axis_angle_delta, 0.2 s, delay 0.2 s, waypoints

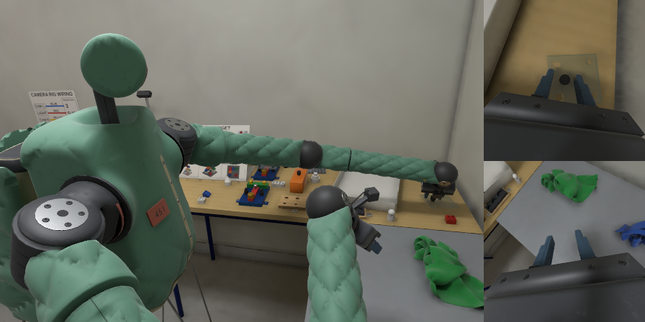R 632 70 253, 48 45 -75, 69 -73 0, 41. L 993 712 32, 11 61 -79, 98 -18 0, 41. Base. Camera 507 -613 767, -22 89 -39, 98 20 -9

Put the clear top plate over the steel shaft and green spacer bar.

right position: 0.0 0.0 0.0; rotation: 0.31 0.12 -0.94 0.5; gripper: 4.2
left position: 0.1 0.0 0.0; rotation: -0.96 0.06 -0.27 0.2; gripper: 0.3
base: 0.0 0.0 -0.1
